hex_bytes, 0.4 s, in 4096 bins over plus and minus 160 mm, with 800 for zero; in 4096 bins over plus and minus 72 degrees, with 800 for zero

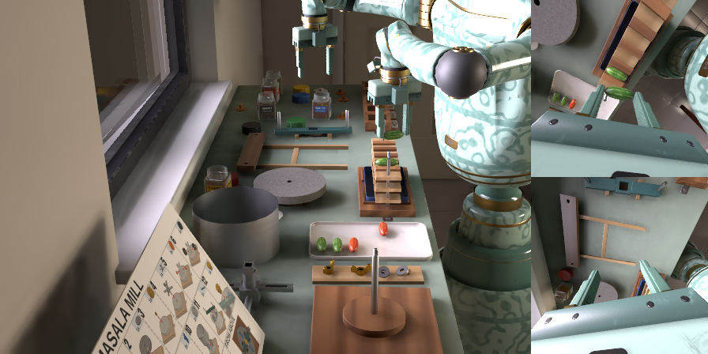R 115 524 1908, 0 100 -1, 96 0 29, 71. L 274 579 1573, 1 100 1, 98 -1 20, 51. Base. Camera 774, -2 40 92, 100 4 0

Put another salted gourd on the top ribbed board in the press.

8008008008008008005BCA0880FA177F980198B8D7800800800
